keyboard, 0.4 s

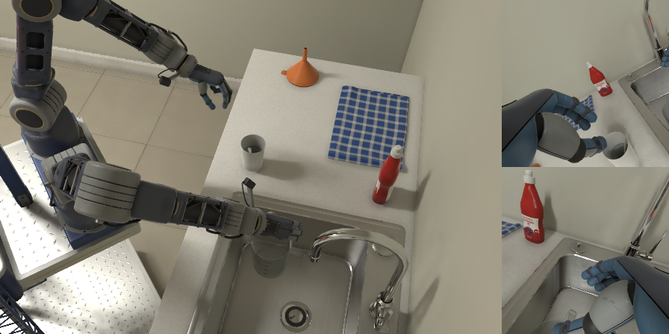R 90 1157 688, 20 81 55, 93 3 -38, 66, tips 13 0 104, 18 78 106, 3 79 106, -10 79 102. L -82 1024 972, 25 91 -33, -97 26 -1, 19, tips 13 -23 104, 20 -55 105, 5 -55 105, -9 -34 55. Camera 2197, 0 80 60, 100 0 0

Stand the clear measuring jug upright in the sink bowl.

R> a1 r5
